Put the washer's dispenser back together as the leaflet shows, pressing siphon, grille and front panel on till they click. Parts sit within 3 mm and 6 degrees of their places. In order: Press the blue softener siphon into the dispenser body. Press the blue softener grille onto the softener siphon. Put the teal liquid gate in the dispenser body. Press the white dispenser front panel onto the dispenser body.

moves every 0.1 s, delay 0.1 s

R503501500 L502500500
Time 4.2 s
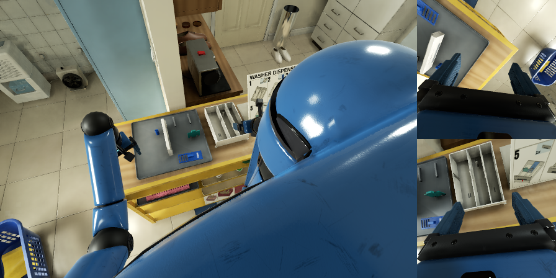C559 R546678379484578561597502524094e537649270 L426668328500600500425500434094e448635256 E458559

B501497497
B503488490
B506476480
B509465470
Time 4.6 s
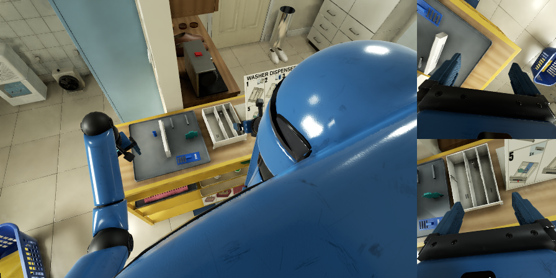C559 R547677381484578561597501524094e539650273 L427668329501600501425501434094e450635258 E458559

B512456462
L506502506 B513448456
B514442451
B514439448
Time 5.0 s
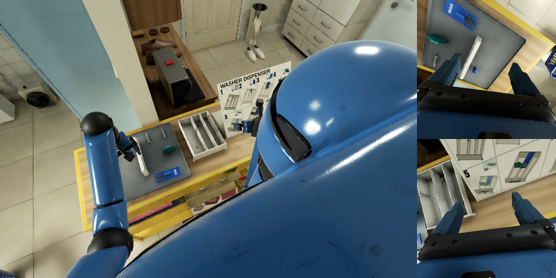C560 R546678379484578560597501524094e538649269 L426668328500600500425500434094e449635255 E458559

B514439447
B513441449
B513445453
B512452458
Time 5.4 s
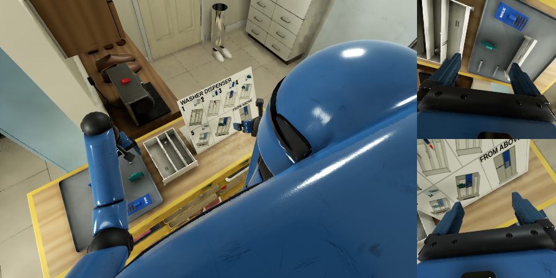C560 R544679379483578560597502524094e534650268 L424668327500600500425500434094e445636254 E458559

B509455463
B507468473
B505482484
hold
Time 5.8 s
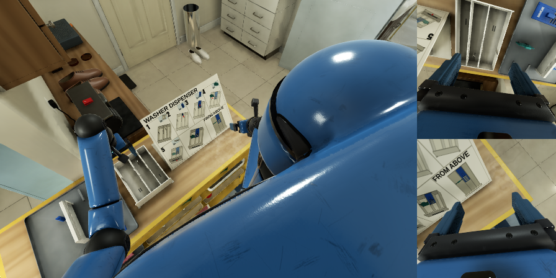C560 R537680377483578560597503524094e527650264 L417668326499600499425499434094e435636251 E458559

hold
hold
hold
hold
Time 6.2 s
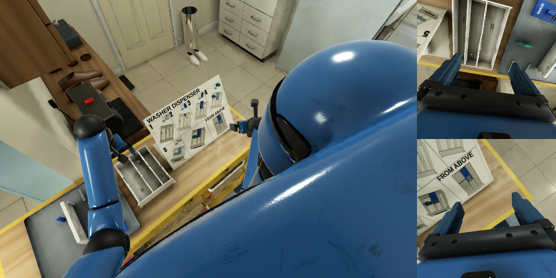C559 R539678379484578561597501524094e531650268 L419669327501600501425501434094e440636255 E458559

hold
hold
hold
R497499497
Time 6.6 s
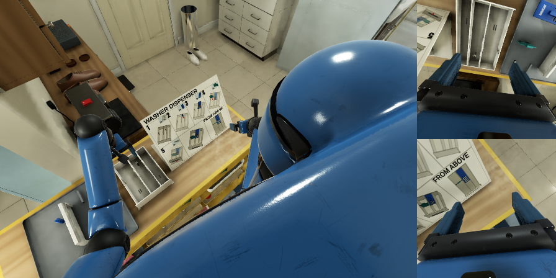C560 R538679378483578560597502524094e529650265 L418669326500600500425500434094e438636252 E458559

hold
E502500
E517501
E546504
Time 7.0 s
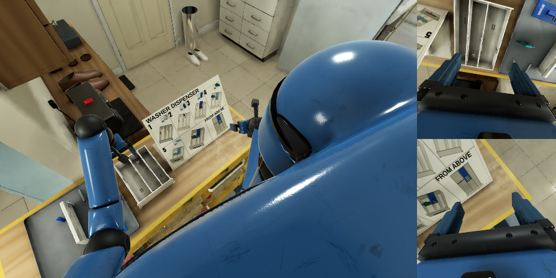C560 R541679377485578561597502522094e530650266 L420668328500600500424500435094e439636255 E459559

E580506
E608509
E625510
E627510
